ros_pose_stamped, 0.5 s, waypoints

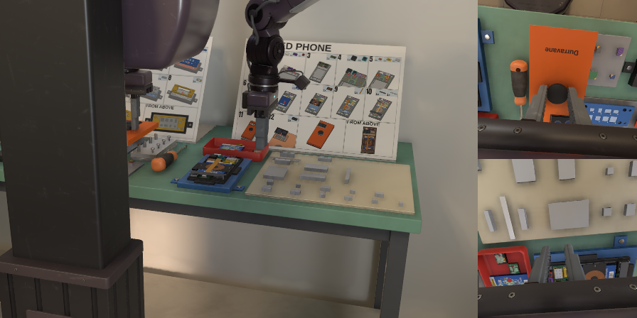R 472 -142 921, 0 0 -100, -100 1 0, 20. L 412 158 954, 0 0 -100, 0 100 0, 28. Base. Camera -723 -377 1283, 92 22 -31, 24 -97 2
right_pose: {position: {x: 0.4723, y: -0.1416, z: 0.9214}, orientation: {x: 0.703, y: -0.711, z: -0.002, w: 0.001}}
right_gripper: {position: 0.0197}
left_pose: {position: {x: 0.4121, y: 0.1581, z: 0.9536}, orientation: {x: 0.000, y: 1.000, z: 0.000, w: 0.002}}
left_gripper: {position: 0.0281}
base: {forward: 0.0000, left: 0.0000, turn_left: 0.000}

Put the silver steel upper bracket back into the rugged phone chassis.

right_pose: {position: {x: 0.5552, y: -0.1975, z: 0.9129}, orientation: {x: 0.704, y: -0.711, z: 0.000, w: 0.000}}
left_pose: {position: {x: 0.4117, y: 0.1578, z: 0.9528}, orientation: {x: 0.000, y: 1.000, z: 0.000, w: 0.002}}
left_gripper: {position: 0.0001}
base: {forward: -0.0001, left: 0.0000, turn_left: 0.000}
